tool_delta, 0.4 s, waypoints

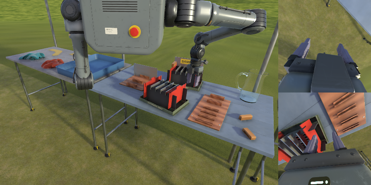R 360 495 1052, 0 100 -1, 61 0 -80, 50. L -413 550 1188, 0 100 0, 98 0 -17, 94. Base. Camera 1592, 0 48 88, 100 0 0

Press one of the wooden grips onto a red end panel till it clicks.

R576629500500501524500 L500500500500500500500 B500500500
